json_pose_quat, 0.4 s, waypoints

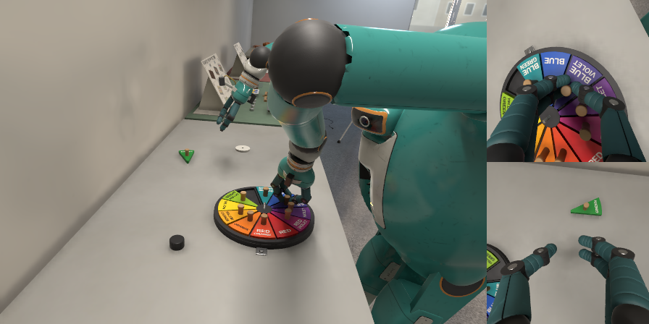R 515 -280 148, 46 9 -88, 19 -98 -1, 32, tips 0 -25 145, 12 24 146, -12 24 146. L 304 -28 44, 6 -46 -89, -86 43 -28, 2, tips 0 12 144, 12 -4 144, -12 -10 147. Base. Camera 377 701 460, 6 -91 -41, -99 -9 5
{"right": {"position": [0.515, -0.280, 0.148], "rotation": [0.026, -0.966, -0.092, -0.240], "gripper": 0.032, "thumb": [0.000, -0.025, 0.145], "index": [0.012, 0.024, 0.146], "middle": [-0.012, 0.024, 0.146]}, "left": {"position": [0.304, -0.028, 0.044], "rotation": [0.092, 0.485, -0.842, 0.219], "gripper": 0.002, "thumb": [0.000, 0.012, 0.144], "index": [0.012, -0.004, 0.144], "middle": [-0.012, -0.010, 0.147]}, "base": [0.000, 0.000, 0.000]}

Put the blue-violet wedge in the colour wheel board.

{"right": {"position": [0.593, -0.297, 0.124], "rotation": [-0.025, -0.935, -0.232, -0.268]}, "left": {"position": [0.304, -0.028, 0.042], "rotation": [0.092, 0.485, -0.842, 0.218], "gripper": 0.006, "thumb": [0.000, 0.015, 0.144], "index": [0.012, -0.006, 0.144], "middle": [-0.012, -0.013, 0.147]}}
